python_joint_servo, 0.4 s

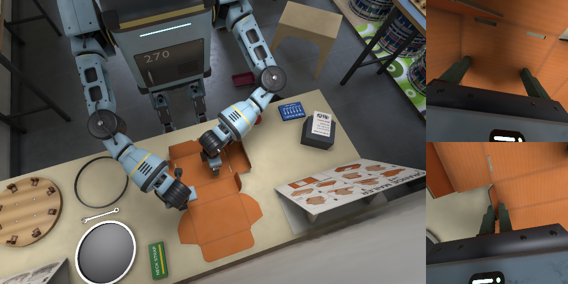R joints 83 8 -86 43 82 -85 35, 568 -118 900, -11 1 -99, 1 100 0, 9. L joints 77 16 -93 83 70 -79 -21, 442 42 855, 0 0 -100, 100 -1 0, 100. Torso joints 514. Base. Camera 787 -59 1873, -39 12 -91, 32 95 -1
right.servo_j([1.445, 0.139, -1.506, 0.742, 1.437, -1.479, 0.613])
right.gripper.move(0.009)
left.servo_j([1.339, 0.273, -1.626, 1.442, 1.224, -1.374, -0.371])
left.gripper.move(0.100)
torso.move(0.514)
base.move(0.000, 0.000, 0.000)

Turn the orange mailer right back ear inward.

right.servo_j([1.446, 0.140, -1.505, 0.744, 1.436, -1.478, 0.614])
right.gripper.move(0.010)
left.servo_j([1.324, 0.270, -1.639, 1.427, 1.203, -1.350, -0.370])
torso.move(0.512)
